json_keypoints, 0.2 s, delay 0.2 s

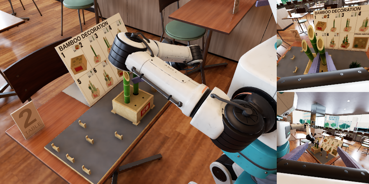R 326 -385 1084, 45 89 -7, 89 -45 -2, 128. L 520 146 866, 67 45 -59, 56 -83 -1, 22. Base. Camera -74 598 1464, 59 -46 -67, -61 -79 0
{"right": {"points": [272.5, -491.8, 1092.7, 260.2, -351.5, 1085.7, 392.3, -418.1, 1082.8]}, "left": {"points": [439.6, 91.8, 937.1, 531.3, 128.3, 865.7, 507.9, 163.4, 866.0]}, "base": [0.0, 0.0, 0.000]}

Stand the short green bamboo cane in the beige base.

{"right": {"points": [272.3, -492.2, 1092.6, 259.9, -351.9, 1085.7, 392.1, -418.5, 1082.7]}, "left": {"points": [439.5, 92.4, 926.3, 525.2, 138.0, 855.1, 514.1, 154.7, 855.2]}, "base": [-0.1, 0.0, 0.000]}
